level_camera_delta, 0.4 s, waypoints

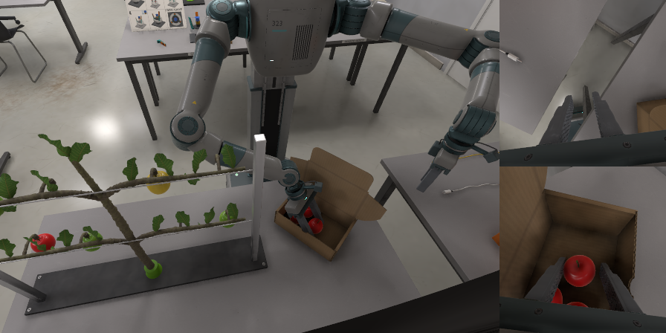R 247 862 466, 46 83 -31, -56 0 -83, 64. L 585 689 540, 0 100 0, -64 0 -77, 36. Camera 887, 1 75 66, 100 -1 0

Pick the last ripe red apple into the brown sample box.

R489441502500499500500 L500500500500500500500
